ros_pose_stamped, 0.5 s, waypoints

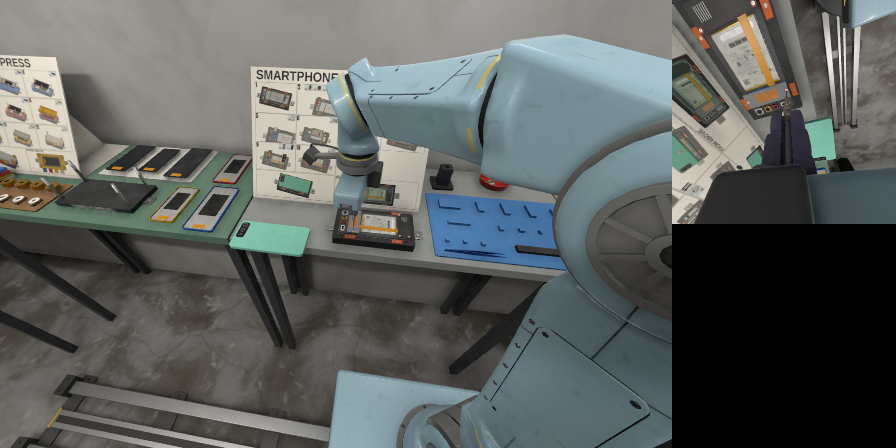R 387 211 101, 0 -2 -100, -99 12 0, 7. Base. Head 8 46. Camera 20 196 426, 69 10 -72, 14 -99 0
pose: {position: {x: 0.3875, y: 0.2106, z: 0.1008}, orientation: {x: 0.662, y: -0.750, z: 0.007, w: 0.005}}
gripper: {position: 0.0070}
base: {forward: 0.0000, left: 0.0000, turn_left: 0.000}
head: {pan: 0.141, tilt: 0.802}

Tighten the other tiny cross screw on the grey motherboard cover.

pose: {position: {x: 0.3872, y: 0.2126, z: 0.1008}, orientation: {x: 0.940, y: -0.342, z: 0.003, w: 0.006}}
gripper: {position: 0.0005}
base: {forward: 0.0000, left: -0.0007, turn_left: 0.000}
